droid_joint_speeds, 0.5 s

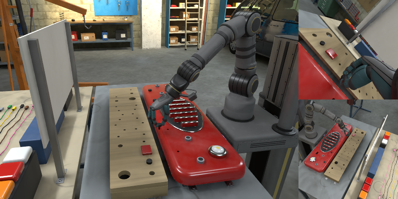R joints -32 6 -8 118 -30 23 44, 473 154 963, 0 0 -100, 100 6 0, 12, tips 13 25 105, 18 49 106, 3 49 106. Torso joints 520. Base. Camera 623 846 1374, -15 -90 -41, -99 16 0

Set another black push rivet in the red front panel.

[-0.02, -0.17, 0.00, 0.22, -0.19, -0.02, 0.22, 1.00, -0.002, -0.003, 0.001, 0.001, 0.002, 0.000, 0.000, 0.002, -0.001, 0.000, 0.000, 0.000, 0.000]
